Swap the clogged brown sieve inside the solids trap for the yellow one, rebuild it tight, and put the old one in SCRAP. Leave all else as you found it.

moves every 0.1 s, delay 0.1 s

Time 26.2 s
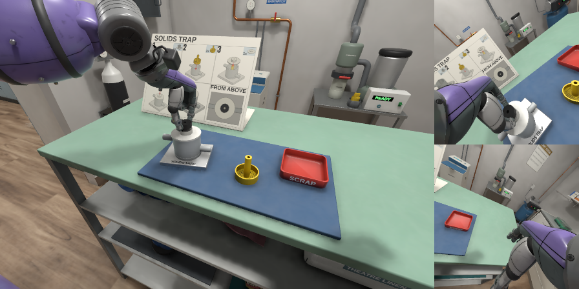C535 R562528278500600500573500568096t515488623i521606624m504606625r487607622e608499227 L480554356500600499474499403015t515474624i515434626m507456566r490459558e407508299 E522534

L501500500501442501500m500499498r500499499
L501500500501442501500
L501500499501452501500t501494499i501507499
L501500499500473501500t501499500i500501500m500501501r500501500e525495508
L501500500500502501500t501501500i500499500
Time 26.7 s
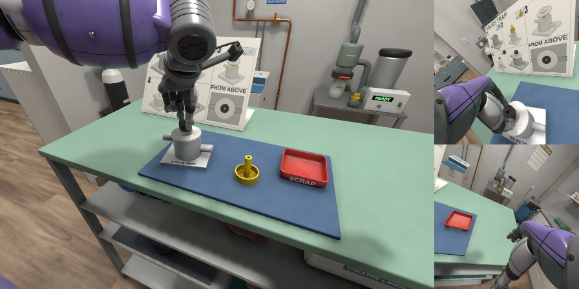C535 R562528278500600500573500568096t515488623i521606624m504606625r487607622e608499227 L480554356500600500562500421016t514475624i515433626m507455563r490458557e426499306 E522534

L500500500500531500500t501502500i500499500
L500500500500549500500t501502500i500498500
L500500499500557500500t500503500i500498500
L500499500500557500500t500504500i500494500m500500503r500500503e457526484
L500499500500557499500t500502500i500496499m500500506r500501506
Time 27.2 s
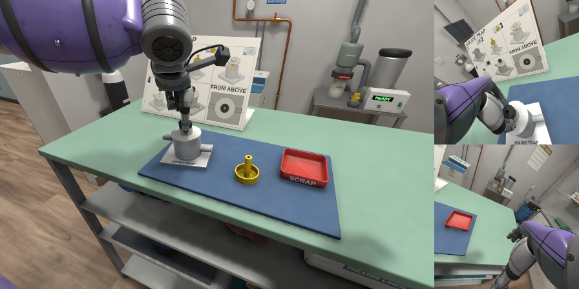C535 R562528278500600500573500568096t515488623i521606624m504606625r487607622e608499227 L480554356499600499498499400020t515478624i515430626m507456565r490459557e408507300 E522534

L500500500500553499500m499500506
L500500500500552499500m499500506r500500505
L500500501500551499500r500500504e495517502
L500499501500549499500
L499500501500550499500t500499500m500500502
